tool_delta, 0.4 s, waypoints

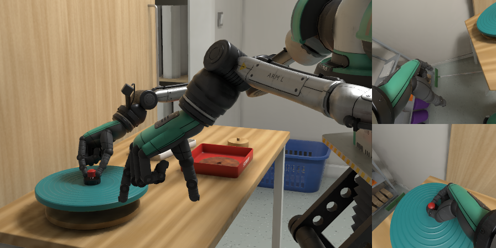R -222 397 1123, -5 78 -63, -99 2 10, 6, tips 16 31 124, 15 61 126, 6 45 63, -10 44 56, -22 42 51. L -44 291 721, -1 100 0, 100 1 5, 64, tips 16 7 124, 16 -100 125, 6 -44 74, -10 -40 66, -21 -39 60. Base. Camera 1292, 0 25 97, 100 1 0

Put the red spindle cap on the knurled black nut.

R500500500500500500505t500497500i499503500m500500500r500500500l501499500 L500500500t500500500m500500500r500500500l500500500 B500500500
